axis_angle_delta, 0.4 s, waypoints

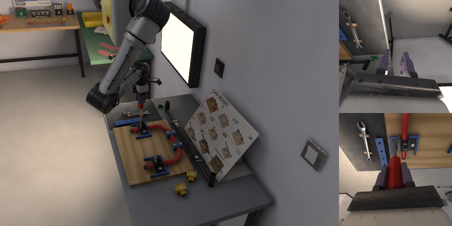R 52 -22 207, 1 0 -100, 11 -99 0, 29. L 62 321 207, 0 -1 -100, 26 96 -1, 28. Base. Camera -266 -1189 993, 31 75 -58, 94 -35 6

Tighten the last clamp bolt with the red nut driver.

right position: 0.1 -0.3 0.0; rotation: 0.00 0.00 1.00 54.0; gripper: 0.0
left position: 0.0 0.0 0.0
base: 0.0 0.0 0.0
